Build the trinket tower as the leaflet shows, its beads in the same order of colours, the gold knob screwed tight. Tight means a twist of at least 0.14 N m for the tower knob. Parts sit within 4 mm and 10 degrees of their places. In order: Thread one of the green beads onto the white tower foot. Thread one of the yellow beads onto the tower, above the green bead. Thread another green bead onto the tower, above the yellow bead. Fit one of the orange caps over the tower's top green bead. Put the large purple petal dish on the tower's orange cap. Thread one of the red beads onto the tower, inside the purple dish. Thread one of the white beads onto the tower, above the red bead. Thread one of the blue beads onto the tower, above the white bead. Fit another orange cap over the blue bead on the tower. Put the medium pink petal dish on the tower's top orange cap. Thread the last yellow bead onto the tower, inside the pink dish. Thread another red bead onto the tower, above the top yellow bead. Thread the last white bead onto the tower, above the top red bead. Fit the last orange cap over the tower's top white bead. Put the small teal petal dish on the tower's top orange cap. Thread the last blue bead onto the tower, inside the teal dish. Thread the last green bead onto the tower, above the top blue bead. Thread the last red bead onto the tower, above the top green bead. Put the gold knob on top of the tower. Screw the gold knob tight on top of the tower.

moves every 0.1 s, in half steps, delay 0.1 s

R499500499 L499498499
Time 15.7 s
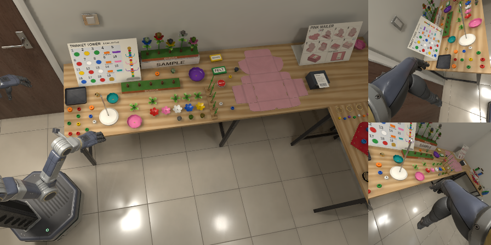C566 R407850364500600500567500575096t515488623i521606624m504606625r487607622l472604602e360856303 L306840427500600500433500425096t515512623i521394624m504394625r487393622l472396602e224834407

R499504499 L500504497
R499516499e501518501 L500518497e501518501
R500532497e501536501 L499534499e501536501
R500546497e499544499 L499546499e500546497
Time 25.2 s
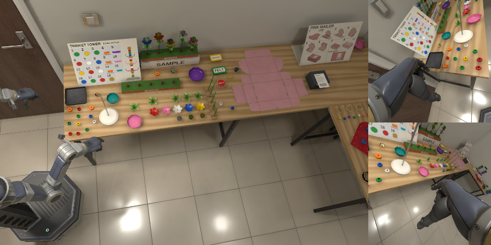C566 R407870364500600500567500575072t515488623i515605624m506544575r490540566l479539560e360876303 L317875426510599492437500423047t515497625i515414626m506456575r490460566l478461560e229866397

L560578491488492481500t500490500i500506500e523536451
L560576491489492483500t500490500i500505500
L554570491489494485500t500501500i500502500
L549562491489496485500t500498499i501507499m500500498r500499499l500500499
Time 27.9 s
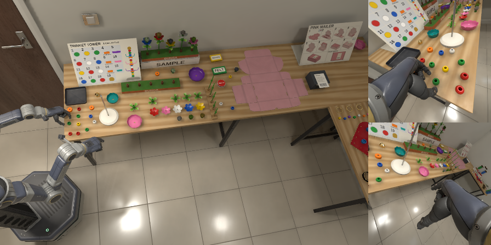C566 R407870364500600500567500575072t515488623i515605624m506544575r490540566l479539560e360876303 L347915420535591477444500417025t515481624i515426626m506456574r490460566l479461560e242877379

L509524492e506502495
Le503502497
L500502497
hold
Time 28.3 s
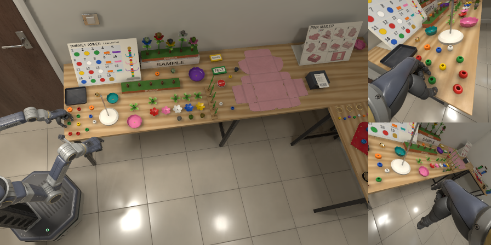C566 R407870364500600500567500575072t515488623i515605624m506544575r490540566l479539560e360876303 L348918419535591477445500417025t516481624i515426626m506456574r490460566l479461560e243878378

hold
Lt499499500
hold
Li499500499
hold
Rt500502500i500496501 Lt499498500i499501500
Rt500510502i500484502 Lt499495500i500503500
Rt500513501i500483501 Li500504500
Rt500514500i500487500 Lt500495500i501504500
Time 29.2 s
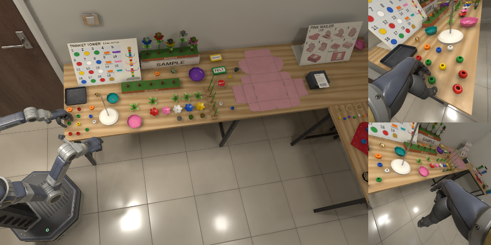C566 R407870364500600500567500575056t515497625i515591626m506544575r490540566l479539560e360876303 L348918419535591476444500417022t515479624i515428625m506456574r490460566l479461560e243878378

Rt500511500i500489500 Lt499495500i500504500
Rt500512500i500487500 Lt499495500i500504500
Rt500514500 Li500504500
Ri500495500 Lt499494499i500504500
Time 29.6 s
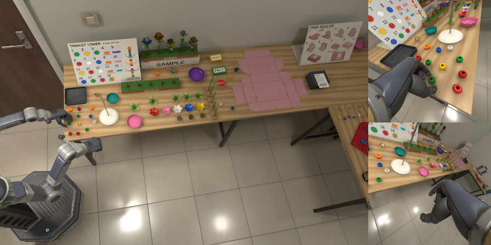C566 R407870364500600500567500575033t515512624i515576625m506544575r490540566l479539560e360876303 L348918419535591476444500417017t516476625i515432625m506456574r490460566l479461560e243878379

Rt500501500i500497500m500500499l500500499 L499502499501500499500t499494499i500504500
Rt500498500i500499500m500500499 Lt499494500i500504500
Rt500499500i500499500 Li500504500
Rt500506499i500495499m500500499r500500499l500501499 Lt499495500i500504500
